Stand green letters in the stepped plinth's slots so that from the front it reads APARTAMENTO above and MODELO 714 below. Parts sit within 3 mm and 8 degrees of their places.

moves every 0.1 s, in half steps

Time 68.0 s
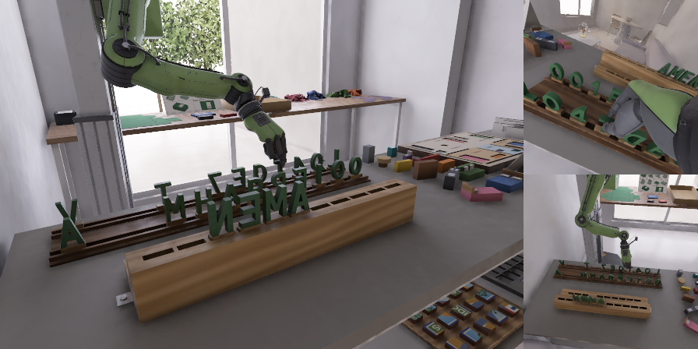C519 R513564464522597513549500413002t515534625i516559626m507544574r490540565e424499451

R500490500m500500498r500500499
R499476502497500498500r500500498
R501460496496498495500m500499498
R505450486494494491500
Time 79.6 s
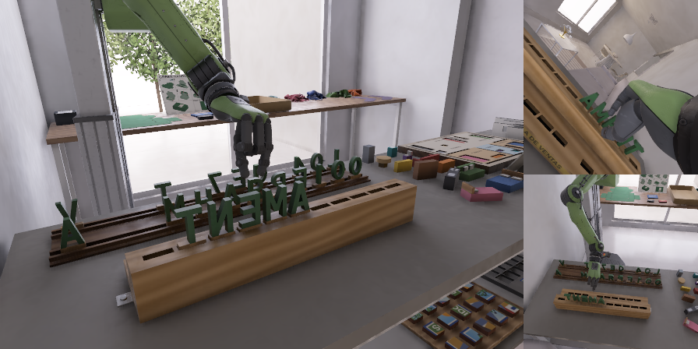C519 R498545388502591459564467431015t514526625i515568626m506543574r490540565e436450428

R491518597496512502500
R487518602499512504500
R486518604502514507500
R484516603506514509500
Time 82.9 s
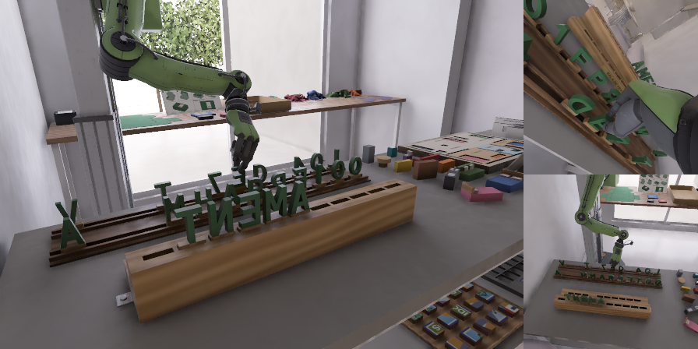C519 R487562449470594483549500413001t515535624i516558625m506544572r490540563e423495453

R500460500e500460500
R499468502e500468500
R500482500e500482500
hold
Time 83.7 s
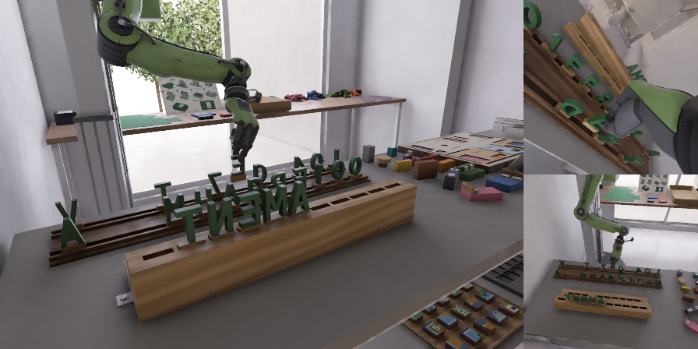C519 R487556449470594483549500413001t515535624i516558625m506544572r490540563e423488453

R536456467486500505500
R551450453484502508500
R557452445484504508500
R560464438488504506500
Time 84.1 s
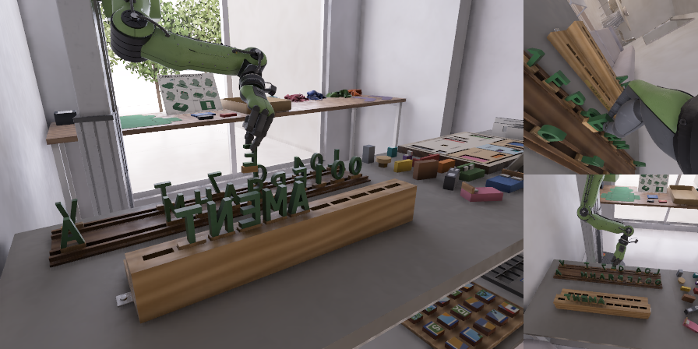C519 R497546439465590474548494413001t515535624i516558625m506544572r490540563e433485452

R557482433492504507500
R551498433496504505500
R549510437502502501500
R544518440503500500500
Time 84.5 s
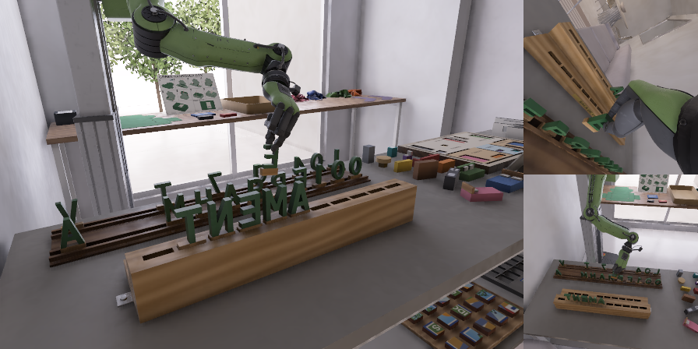C519 R509545425461588473546493411001t515535624i516558625m506544572r490540563e445484454

R540520442504500498500
R536522447505500494500
R534524450506498492500
R533522452506496492500
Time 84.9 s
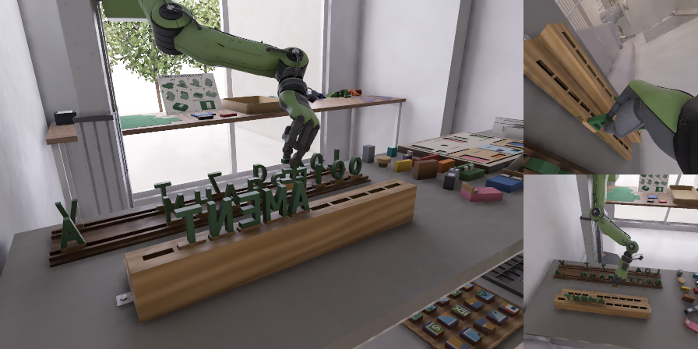C519 R518550413463590477546496411001t515535624i516558625m506544572r490540563e454482458

R529520454505496489500
R526520457505496486500
R523518462504494488500
R514508478503496492500
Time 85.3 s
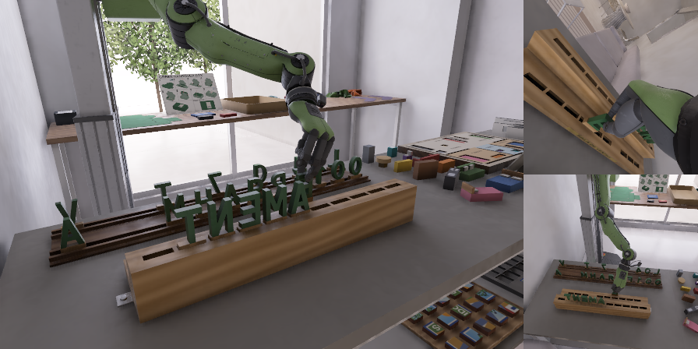C519 R524554404471594481548497412001t515536624i516558625m506544572r490540563e463479460

R505502494
hold
hold
hold
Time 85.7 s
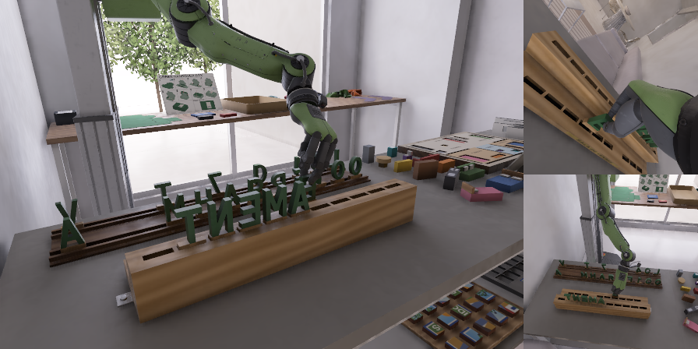C519 R525555403472594481549497413001t515536624i516558625m506544572r490540563e464478461

hold
hold
R500502500
R500510500e498512499
R500516500e498518499
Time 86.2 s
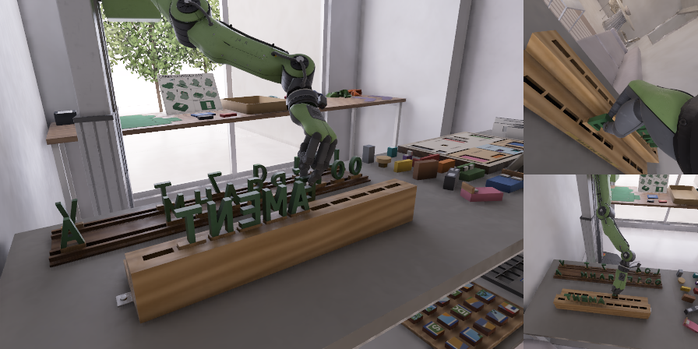C519 R524555403472594481549497413001t515536624i516558625m506544572r490540563e464479461

hold
hold
hold
R499500502
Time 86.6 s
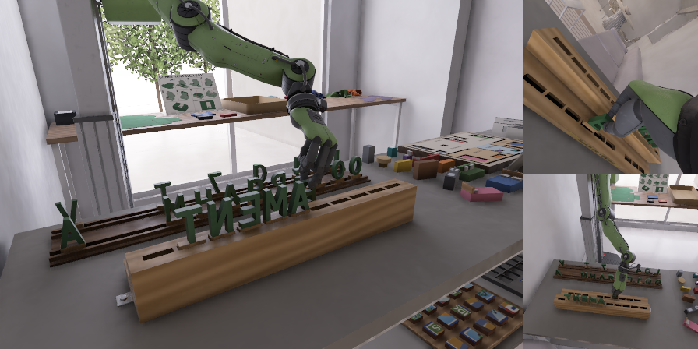C519 R525557403472594481549497413001t515536624i516558625m506544572r490540563e464480461

hold
hold
hold
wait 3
R498500499
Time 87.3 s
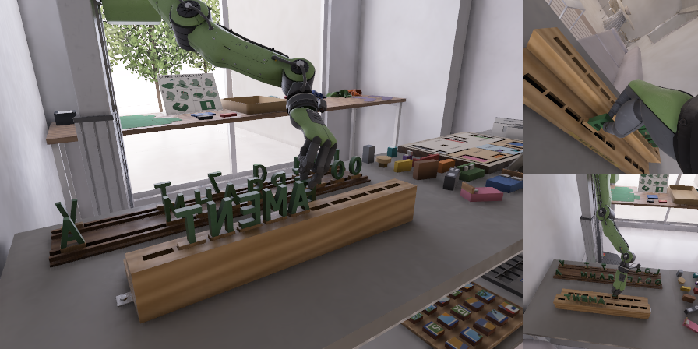C519 R524557403472594481549497413001t515536624i516558625m506544572r490540563e464480461

hold
hold
hold
hold
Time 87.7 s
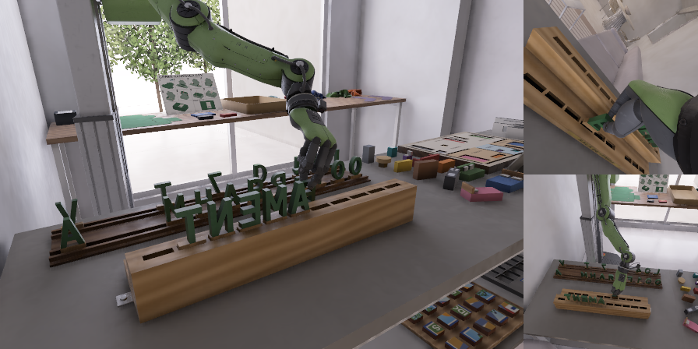C519 R524557403472594481548497413001t515536624i516558625m506544572r490540563e464480461

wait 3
R500502500
R500510500e498512499
R502516501e498520499
R502512501e498516499
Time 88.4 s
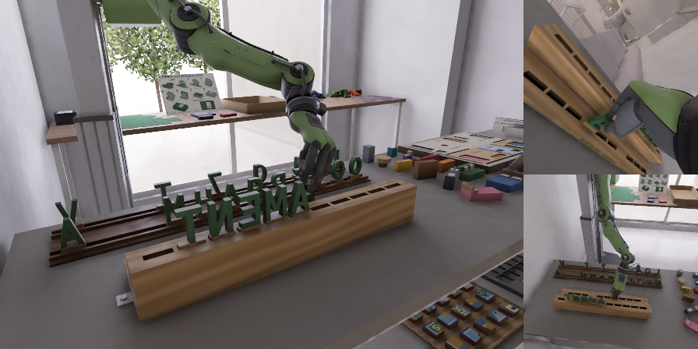C519 R524559403472594481549497413001t515535624i516558625m506544572r490540563e464483461

hold
hold
hold
R498504499
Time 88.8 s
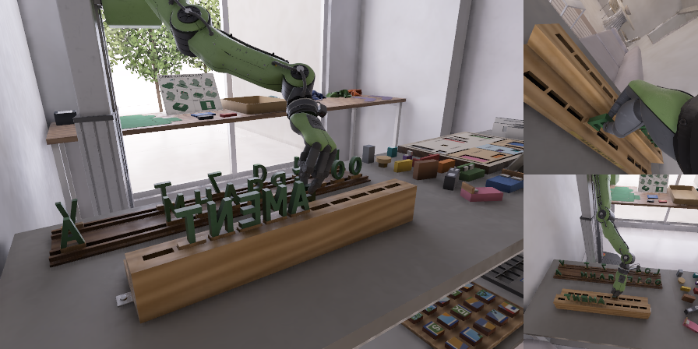C519 R524559403472594481548496413001t515536624i516558625m506544572r490540563e464483461

R500510500e500510500
R502512501e498514499
hold
R500500500
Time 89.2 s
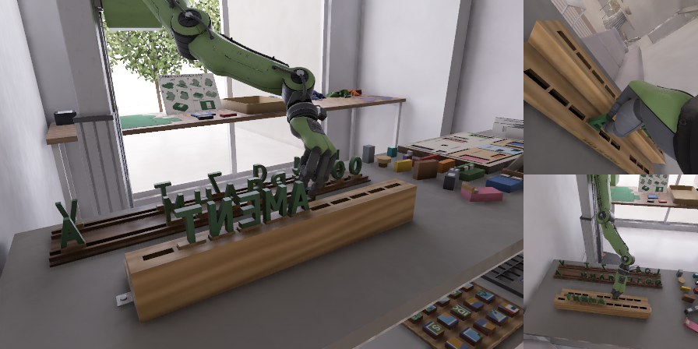C519 R525561403472594481549496413000t515536624i516558625m506544572r490540563e464485461

hold
hold
hold
Rt500501500i500498500
Rt501500500i500499500
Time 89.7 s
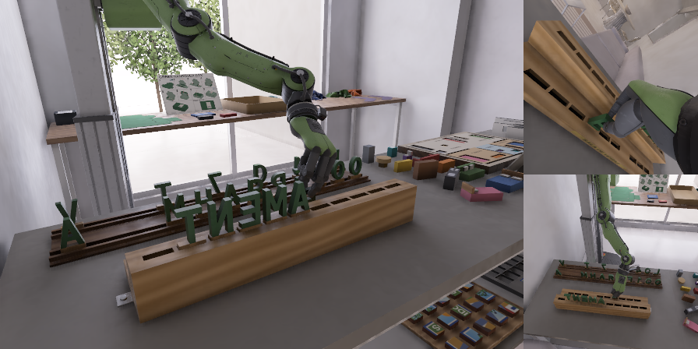C519 R524561403472594481548497413001t515535624i516559626m506544572r490540563e464485461

Rt500499500i500502500
Rt500497500i500503500
Rt500496500i500505500
Rt500492500i499508500m500500501r500500501
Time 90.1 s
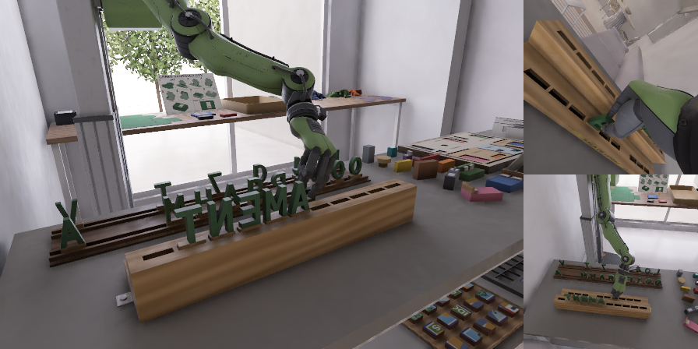C519 R524561403472594481548497413005t515532624i516561626m506543572r490540563e464485461

Rm500500502r500500502
hold
hold
Rm500500501r500500501
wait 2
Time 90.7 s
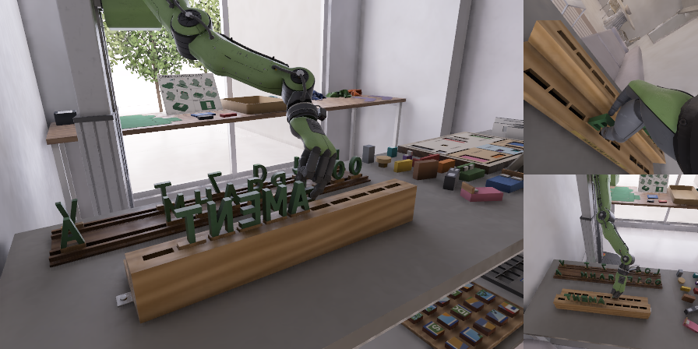C519 R524561403472594481548497413015t515526624i515568626m506543574r490540566e464485461

R500494500
R500480500e498482499
R500466500e498464499
R499456502e498458499
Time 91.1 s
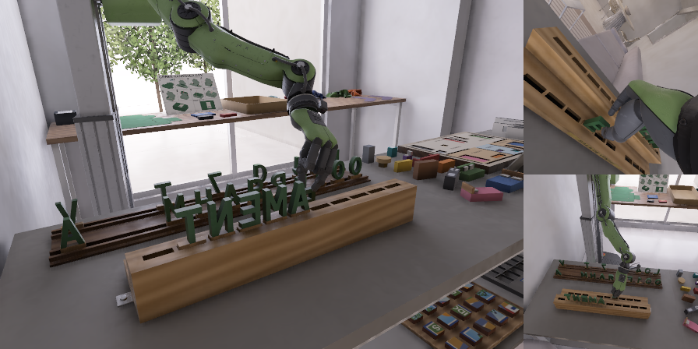C519 R525556403472594481549496413015t515526624i515568626m506543574r490540566e464481460

R496460502e497460500
R497470500e499468502
hold
hold
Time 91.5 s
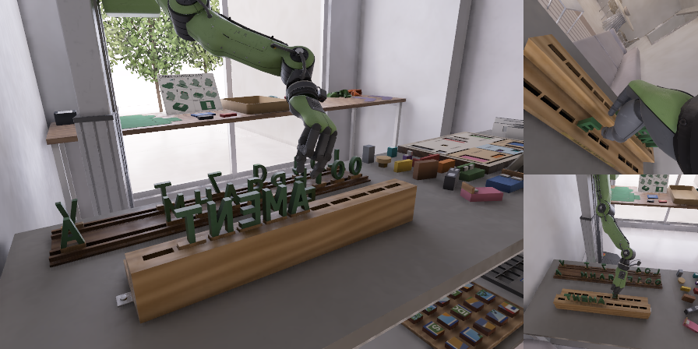C519 R524551403472594481549496413015t515526624i515568626m506543574r490540566e464475461

hold
hold
hold
R516506532502498487500
R532516565504498474500
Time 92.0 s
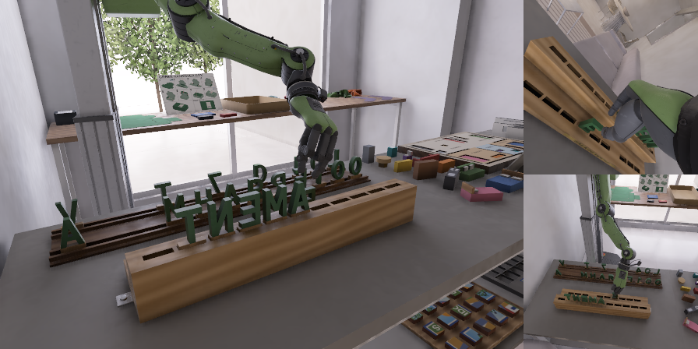C519 R526552405476595481549495413015t515526624i515568626m506543574r490540566e462476461

R533518586508498469500
R531514590512496467500
R527510589515496466500
R522508588518496466500
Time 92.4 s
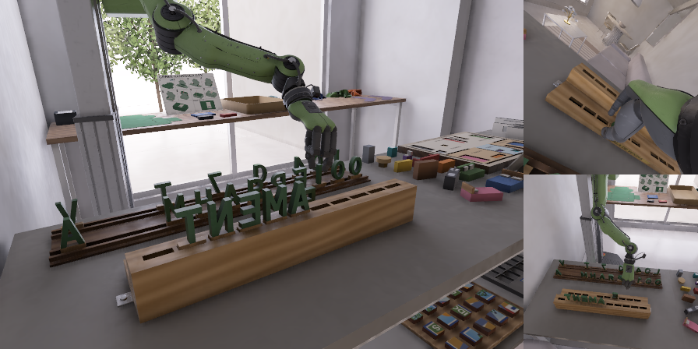C519 R533555422497599487549490413015t515526624i515568626m506543574r490540566e452482460

R516506586519498467500
R512506585522498469500
R509508583526498472500
R506512576525498476500
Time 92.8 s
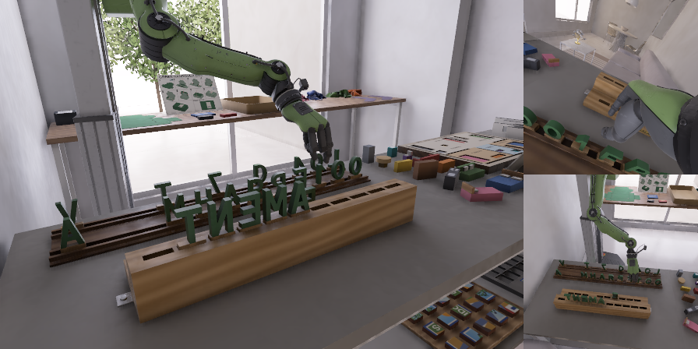C519 R537556443523597505548493413015t515526624i515568626m506543574r490540566e443486460

R504524555519498484500
R502536531513498492500
R503536512508498499500
R500532503
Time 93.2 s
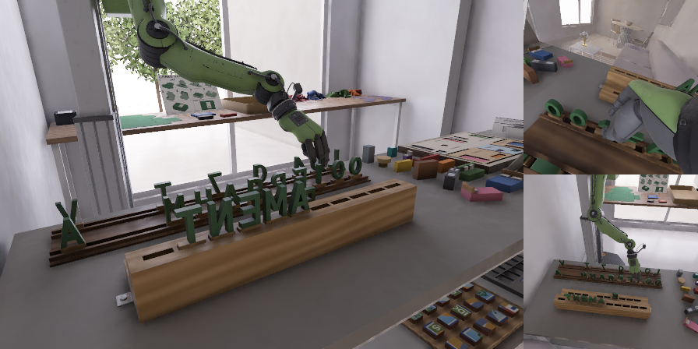C519 R538562452530594516549499413015t515526624i515568626m506543574r490540566e442489464

R500518500
hold
hold
hold
Rt500505500i500494500
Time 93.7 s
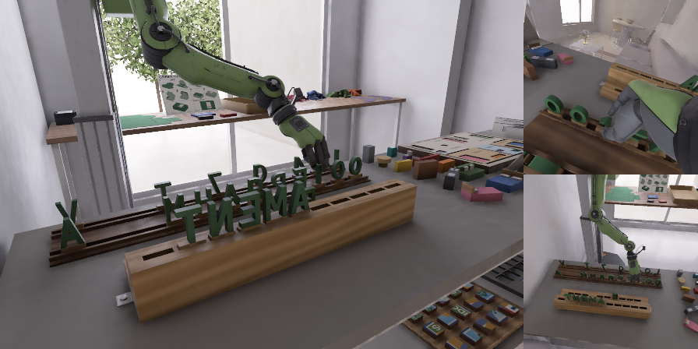C519 R538564452530594517549500413014t515526624i515567626m506543574r490540566e443490465

hold
Rt500505500i500494500
Rt501504500i501493500
Rt500504500i501494500
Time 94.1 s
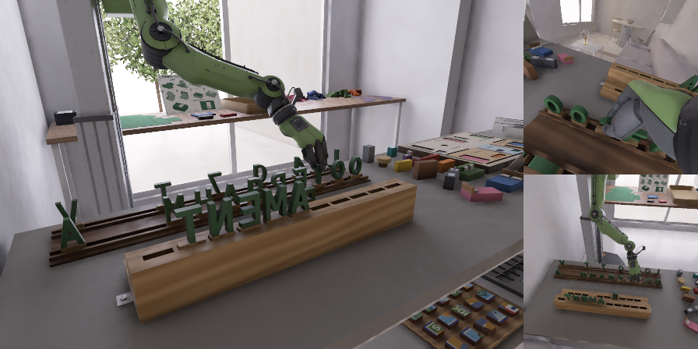C519 R538564452530594517549500413005t515532624i515560626m506543574r490540566e443490465

Rt500504500i501493500
Rt500501500i500497500
Rt500502499i500496498m500500499r500500499
R499492502m500500498r500500498
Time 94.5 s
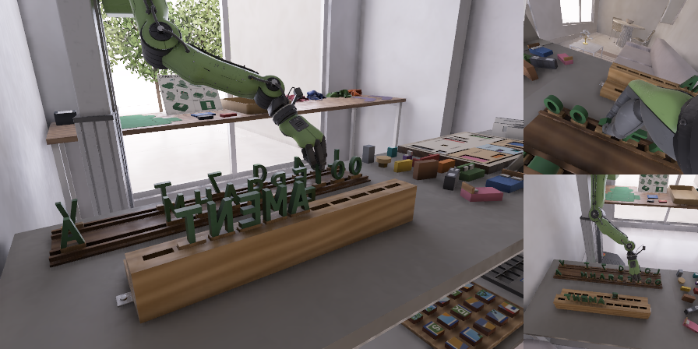C519 R538564452530594517549500413003t515532625i516556626m506544574r490540566e443490465

R499476502498500499500
R498464493496500495500i500498499m500500498
R497460478497500490500
R487466453498500486500
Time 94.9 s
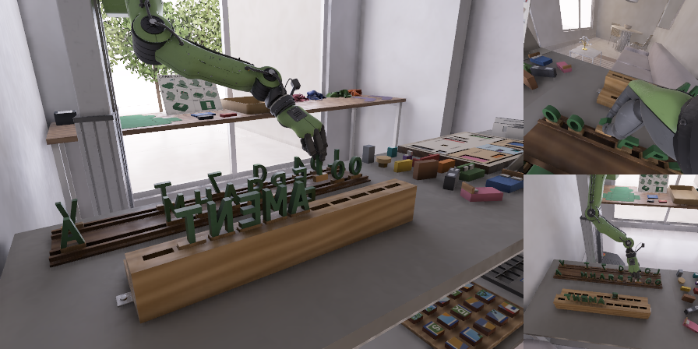C519 R537557448534593515549496413003t515533624i516557625m506544572r490540564e440487460

R472478427498498486500
R457490414498496489500
R449496411498496493500
R445500410498494496500
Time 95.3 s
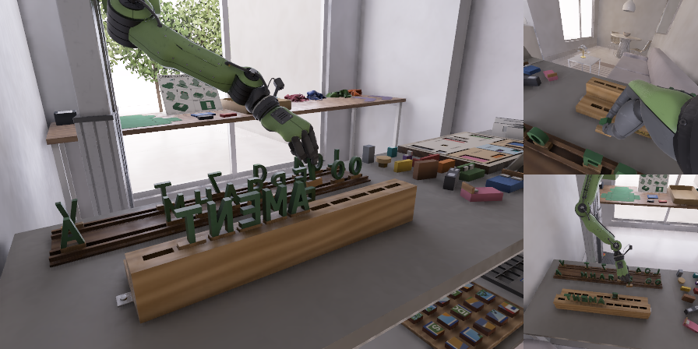C519 R529555432540591515551491414003t515533624i516557625m506544572r490540564e433478448

R441500412498494499500
R438500415499494502500
R437500417500494503500
R434500417501496506500
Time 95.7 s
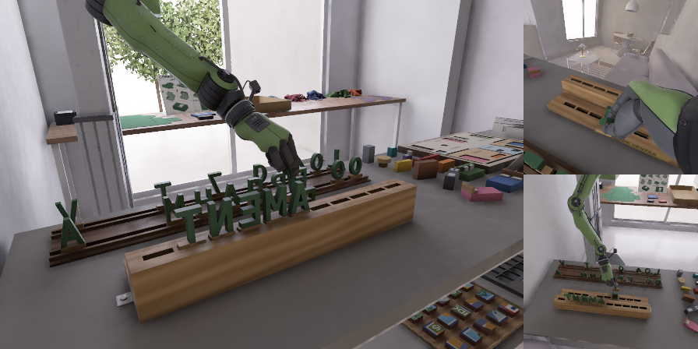C519 R514555411538591517555492417003t515533624i516557625m506544572r490540564e428468439

R432498420501498506500
R431498422501498506500
R428498425501500506500
R423500429502502507500
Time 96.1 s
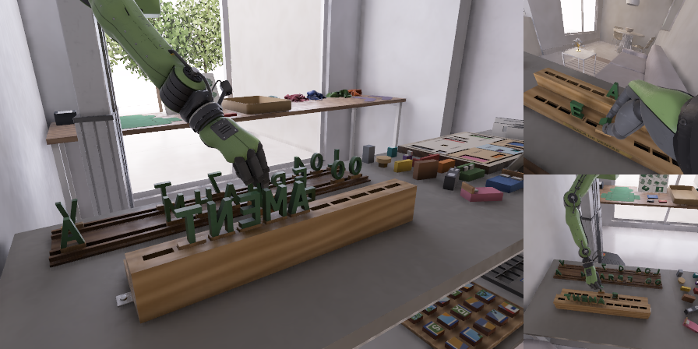C519 R499555394534592518556496417003t515533624i516557625m506544572r490540564e425462435

R422500431501504506500
R421498432501506506500
R417498437501508506500
R418496443501508506500
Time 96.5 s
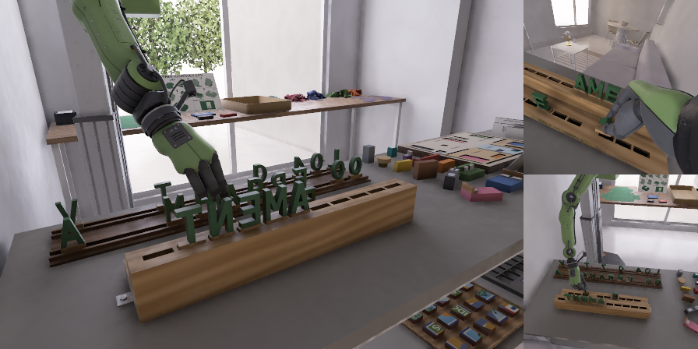C519 R481554379531593518553499415003t515533624i516557625m506544572r490540564e423461435

R425496450499510504500
R446496465
R476498485
hold
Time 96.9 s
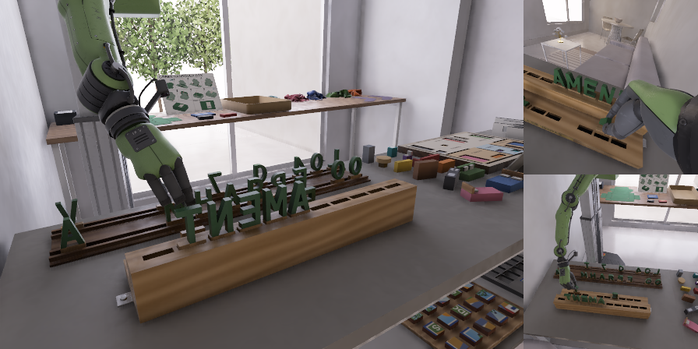C519 R472554373530594517550500413003t515533624i516557625m506544572r490540564e421462435

hold
hold
R501488498500502503500
R500480497502504507500
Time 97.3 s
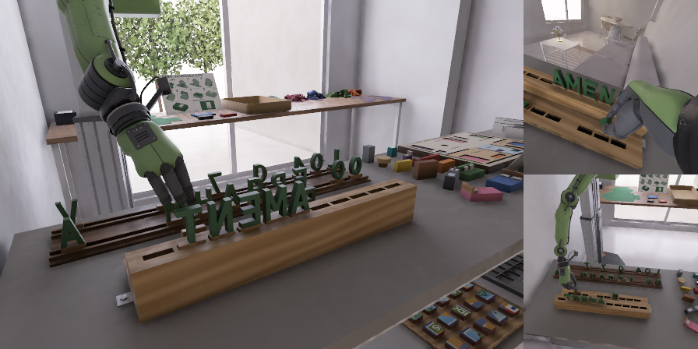C519 R472552373529594517549501413003t515533624i516557625m506544572r490540564e421461435

R500480500501504508500
R499484504502502507500
R499490504
hold
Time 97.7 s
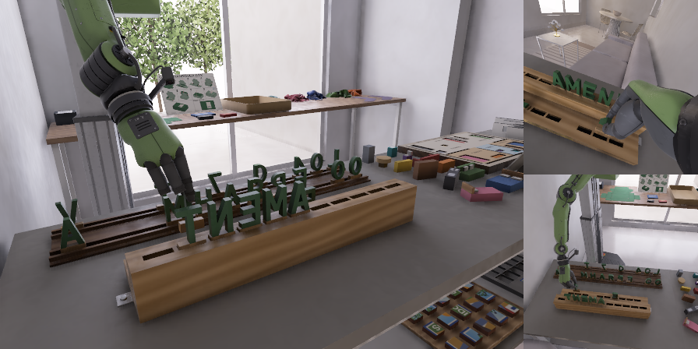C519 R472550373525595518547504412003t515533624i516557625m506544572r490540564e420454431

hold
hold
hold
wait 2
R502504501
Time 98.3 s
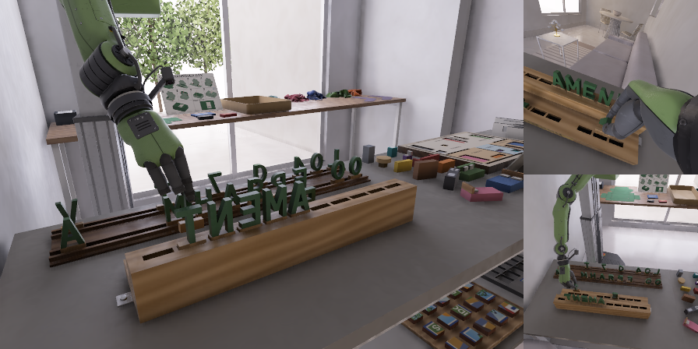C519 R472550373525595518548504412003t515533624i516557625m506544572r490540564e420454431

R502516501e501514498
R500530500e500528497
R500536497e501534498
R501530498e501528498
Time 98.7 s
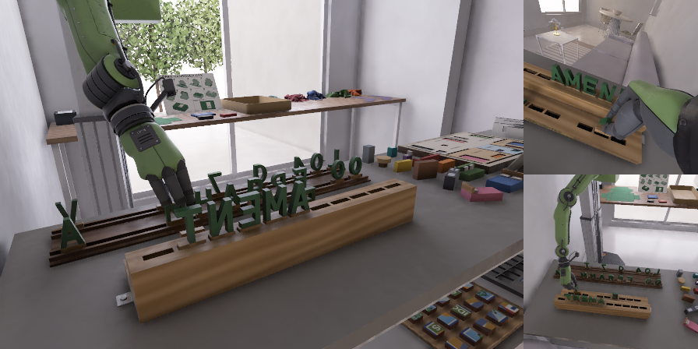C519 R472555373525595518547504412003t515533624i516557625m506544572r490540564e420460431

R500514500
hold
hold
hold
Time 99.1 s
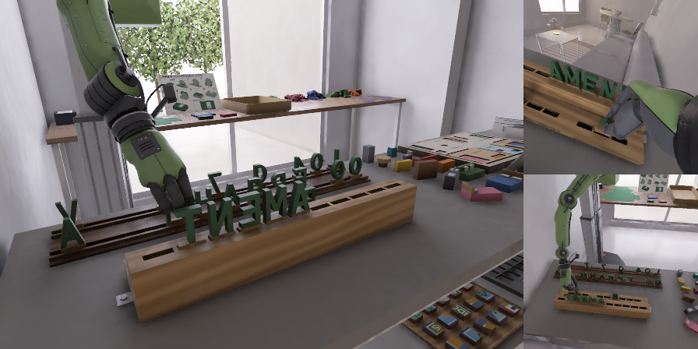C519 R472557373525595518548504412003t515533624i516557625m506544572r490540564e420462431

hold
hold
hold
hold
R500496500503500500500
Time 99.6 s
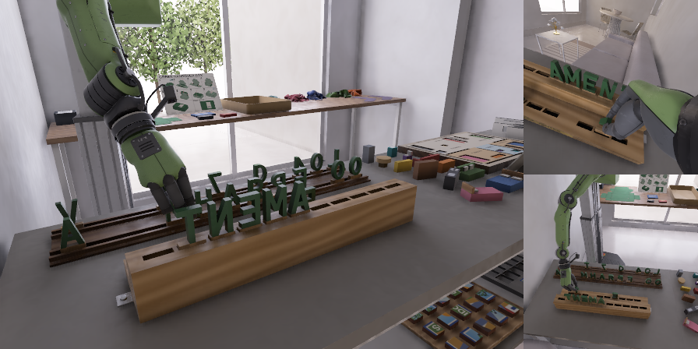C519 R472557373525595518548504412003t515533624i516557625m506544572r490540564e420462431

R498494499505500496500
hold
R500498500
hold
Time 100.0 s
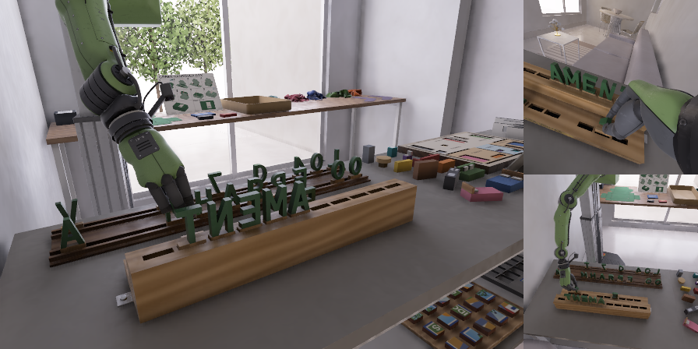C519 R472556373527594520548505412003t515533624i516557625m506544572r490540564e420462431

R500498500
hold
hold
hold
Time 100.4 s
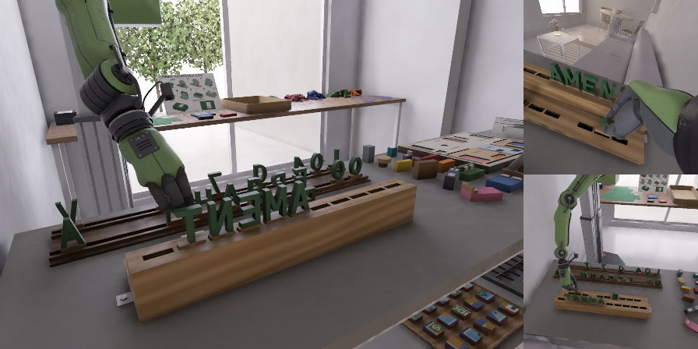C519 R472556373527594520548505412003t515533624i516557625m506544572r490540564e420462431

R500504500e500506500
R500516500e500518500
R499528502e500528500
R500528500e500528500
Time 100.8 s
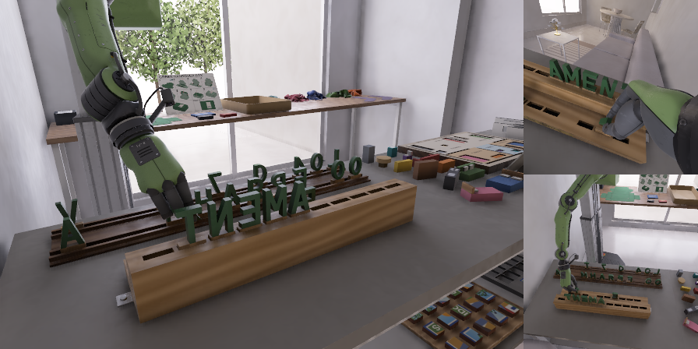C519 R472560373527594520548505412003t515533624i516557625m506544572r490540564e420465431

R500516500e502518497
R500504500
hold
hold
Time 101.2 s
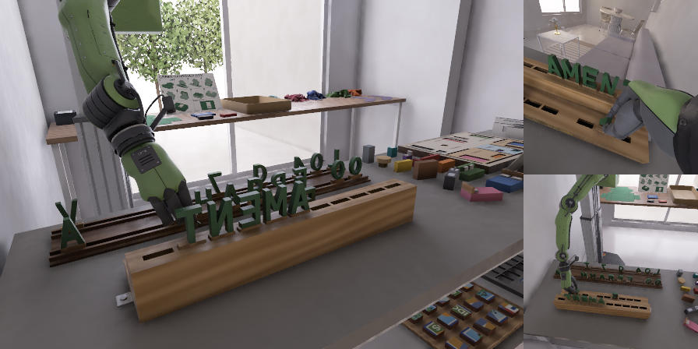C519 R472562373527594520548505412003t515533624i516556625m506544572r490540564e420467431

hold
Rt501502500i500498500r500500499
Rt500501500i500499500
Rt500499500i500500499r500500501
Rt500498500i500502500r500500501
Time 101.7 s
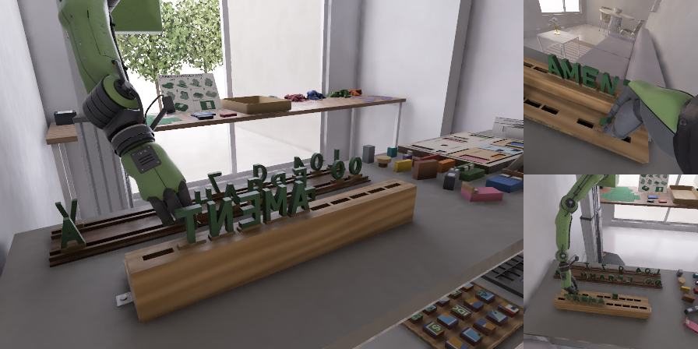C519 R472562373527594520548505412003t515532625i516557625m506544571r490540564e420467431

Rt500497500i500503500
Rt500496500i499505500
Rt500494500i499509500m500500501
Rt500497500i499508500m500500502r500500501
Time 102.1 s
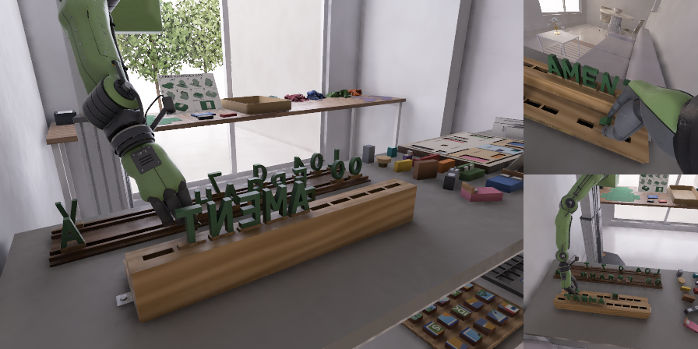C519 R472562373527594520548505412009t515528625i516560625m506544572r490540564e420467431

hold
Rr500500501
Ri500501500m500500501r500500501
Ri500501500
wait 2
R500498500
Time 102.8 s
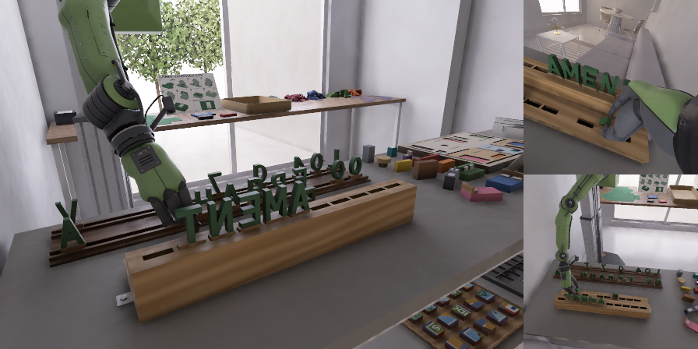C519 R472562373527594520548505412015t515526625i515568625m506544574r490540566e420467431

R500486500e501488498
R500470500e500470500
R499456502e501456498
R498450503e500450497
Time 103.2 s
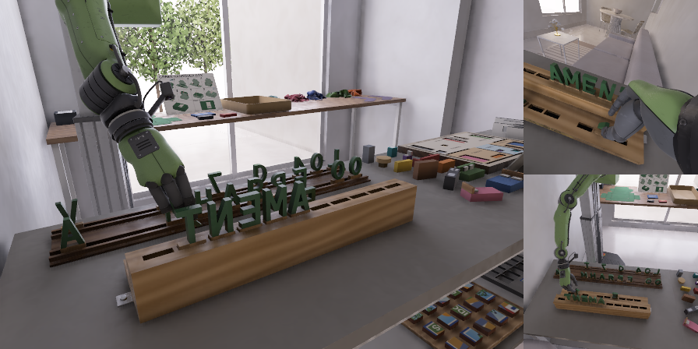C519 R472556373527594520548505412015t515526625i515568625m506544574r490540566e420462431

R500452503e501452498
R500462503e499464502
R499480502
hold
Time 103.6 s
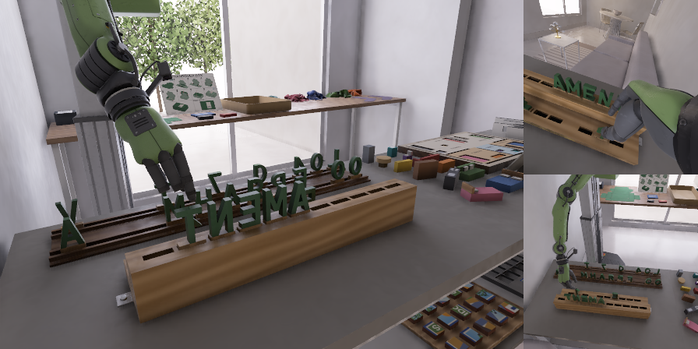C519 R472548373527594520548505412015t515526625i515568625m506544574r490540566e420454431

R500500500
hold
hold
R500500503499500502500
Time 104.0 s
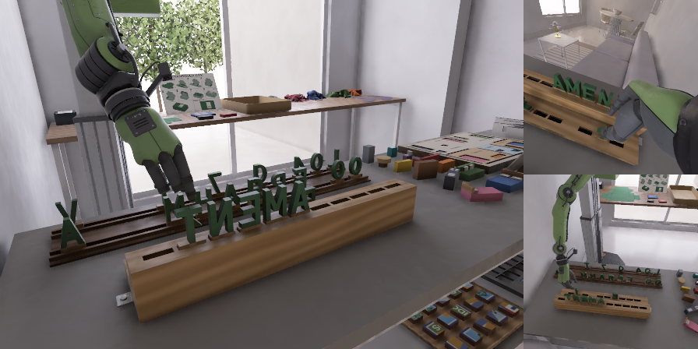C519 R472548373526594520548506412015t515526625i515568625m506544574r490540566e420454431

R497510518493494510500
R494522532484488518500
R489526539481486523500
R485522544478488523500
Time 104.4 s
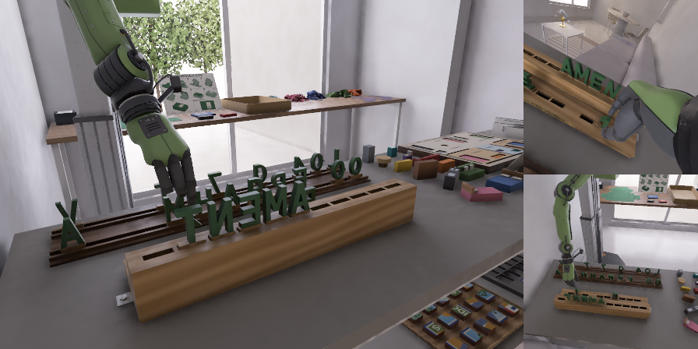C519 R470553379512599510554502416015t515526625i515568625m506544574r490540566e419450430

R486516547479490522500
R485512548480490520500
R482510549480490520500
R481508550481492519500
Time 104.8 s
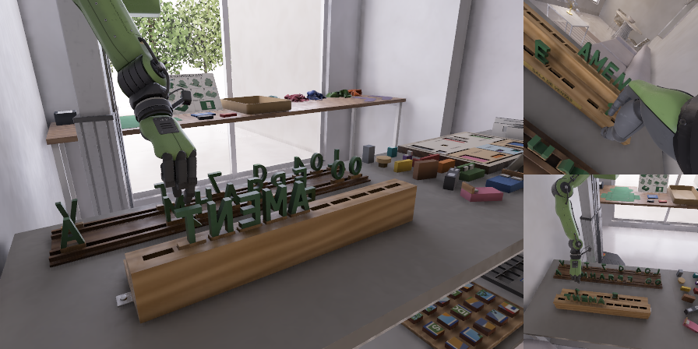C519 R466556389496600495560498420015t515526625i515568625m506544574r490540566e419446429

R477504552483494517500
R475502554484496515500
R473498557484498515500
R469498559485500514500
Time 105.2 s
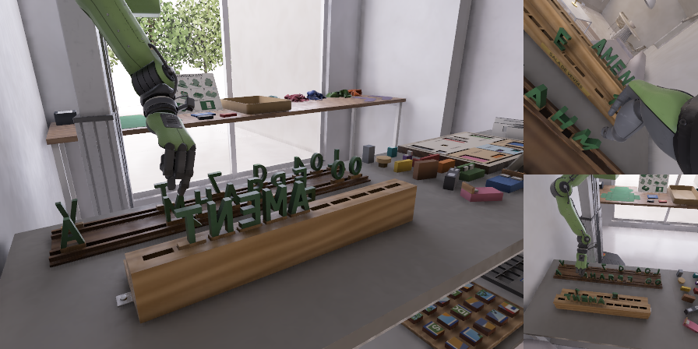C519 R461556399486598484562495422015t515526625i515568625m506544574r490540566e417445428

R468498561486504512500
R466498564489506512500
R462498569491510513500
R462500572491512513500
